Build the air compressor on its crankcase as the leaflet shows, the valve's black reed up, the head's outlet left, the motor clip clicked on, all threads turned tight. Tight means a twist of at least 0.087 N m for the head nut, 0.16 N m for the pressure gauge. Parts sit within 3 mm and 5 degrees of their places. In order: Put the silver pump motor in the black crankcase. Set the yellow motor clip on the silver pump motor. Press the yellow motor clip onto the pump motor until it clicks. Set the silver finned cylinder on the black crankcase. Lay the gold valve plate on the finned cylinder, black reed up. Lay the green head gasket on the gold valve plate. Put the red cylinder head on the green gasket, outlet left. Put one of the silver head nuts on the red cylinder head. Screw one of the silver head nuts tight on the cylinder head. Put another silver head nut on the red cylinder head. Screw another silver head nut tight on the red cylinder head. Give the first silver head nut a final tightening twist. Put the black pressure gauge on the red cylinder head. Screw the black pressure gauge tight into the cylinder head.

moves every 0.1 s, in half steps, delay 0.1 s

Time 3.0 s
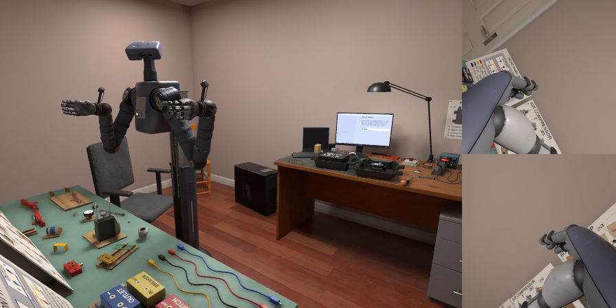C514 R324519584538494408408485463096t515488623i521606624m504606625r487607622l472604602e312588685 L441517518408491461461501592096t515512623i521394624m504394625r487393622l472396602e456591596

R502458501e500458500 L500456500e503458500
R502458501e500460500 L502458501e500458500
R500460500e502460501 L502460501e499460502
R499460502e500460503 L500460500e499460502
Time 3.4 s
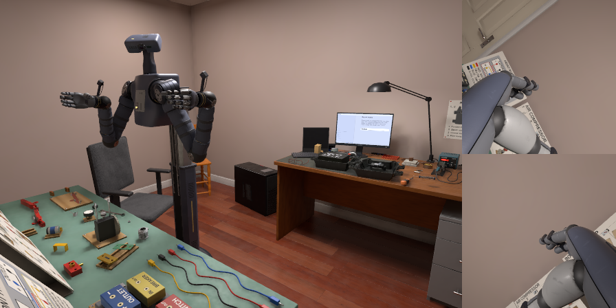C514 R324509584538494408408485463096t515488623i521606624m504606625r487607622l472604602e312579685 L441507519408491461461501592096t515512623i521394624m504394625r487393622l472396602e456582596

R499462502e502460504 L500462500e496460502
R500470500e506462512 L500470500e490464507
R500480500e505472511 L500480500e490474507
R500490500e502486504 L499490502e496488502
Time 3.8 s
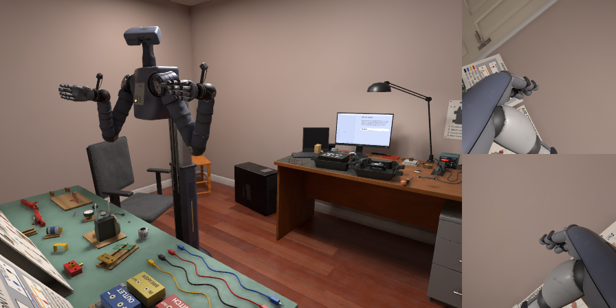C514 R324501584538494408408485463096t515488623i521606624m504606625r487607622l472604602e313571686 L441499518408491461461501592096t515512623i521394624m504394625r487393622l472396602e455573597

Re500498500
hold
hold
L500498500
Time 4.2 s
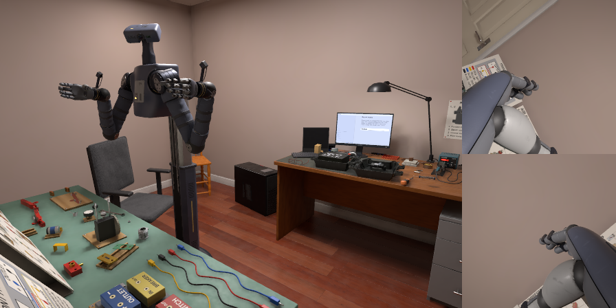C514 R324500584538494408408485463096t515488623i521606624m504606625r487607622l472604602e313569687 L441498519408491461461501592096t515512623i521394624m504394625r487393622l472396602e454572598

hold
B500500502
B500500507
B500500515
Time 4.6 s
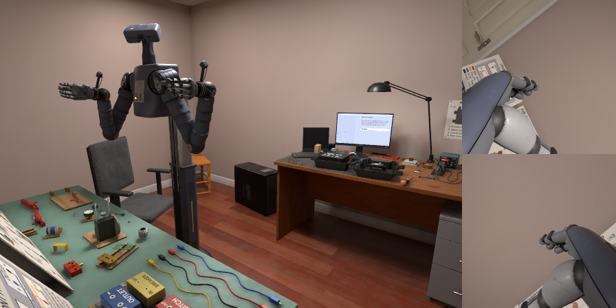C514 R324500584538494408408485463096t515488623i521606624m504606625r487607622l472604602e313569686 L441498519408491461461501592096t515512623i521394624m504394625r487393622l472396602e454572597

B500500522
L503500500 B500500529
B500500535
B500500542
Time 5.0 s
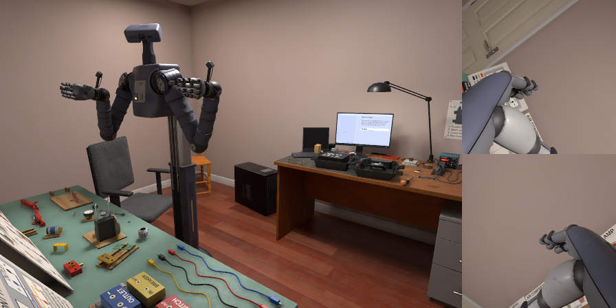C514 R330500578545494411411485456096t515488623i521606624m504606625r487607622l472604602e312569681 L451498522411491454454501589096t515512623i521394624m504394625r487393622l472396602e458572601

L502498501 B500500548
R503500500 B500500553
L502500501 B500500558
B500500563
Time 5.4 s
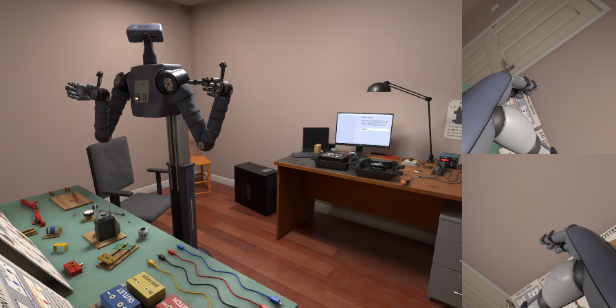C514 R343500569557494418419485444096t515488623i521606624m504606625r487607622l472604602e310569668 L471498531419491442442501581096t515512623i521394624m504394625r487393622l472396602e466572609

B500500568
B500500572
R500498500 L502500501 B500500575
B500500578
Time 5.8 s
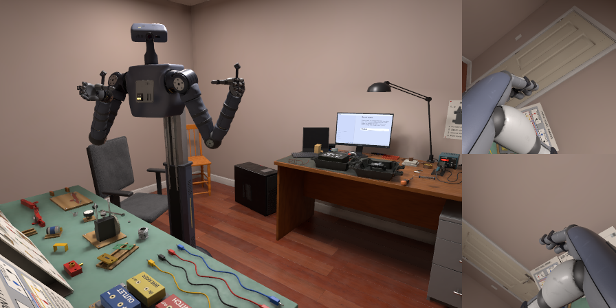C514 R363500559573494432432485428096t515488623i521606624m504606625r487607622l472604602e310569650 L496498548433491426426501567096t515512623i521394624m504394625r487393622l472396602e474572623

B500500581
B500500583
B500500584
B500500585
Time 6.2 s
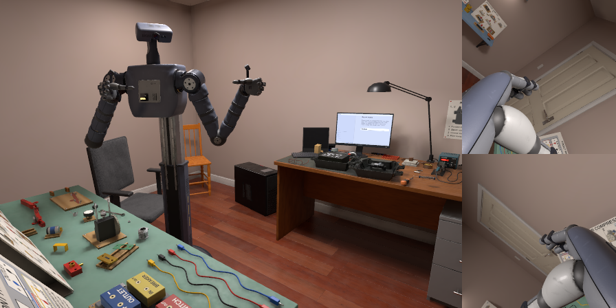C514 R385500553586494449449485415096t515488623i521606624m504606625r487607622l472604602e315569628 L517498571450491414414501550096t515512623i521394624m504394625r487393622l472396602e481572642

B500500585
B500500585
B500500584
B500500583
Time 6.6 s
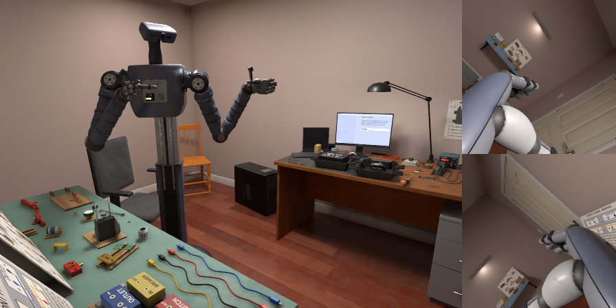C514 R416500553597494475475485404096t515488623i521606624m504606625r487607622l472604602e325569607 L537498608476491403403501524096t515512623i521394624m504394625r487393622l472396602e482572663

B500500581
B500500578
B500500574
B500500570
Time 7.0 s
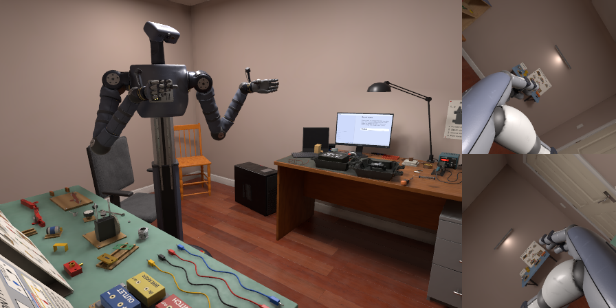C514 R441500560600494499498485401096t515488623i521606624m504606625r487607622l472604602e340569591 L546498642500491400400501500096t515512623i521394624m504394625r487393622l472396602e479572683

B500500567
B500500562
B500500557
B500500551
